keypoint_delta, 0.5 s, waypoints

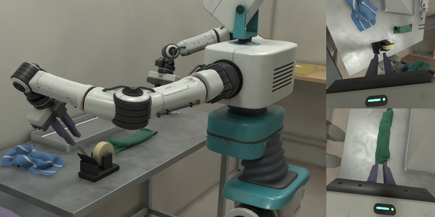R -14 540 1774, -21 93 -31, -83 0 56, 18. L -248 468 1272, 34 79 50, 45 -61 66, 18. Base. Camera 1446, 1 28 96, 100 -3 0

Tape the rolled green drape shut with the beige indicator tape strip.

R500500500 L517547525499499502499499502 B500500500
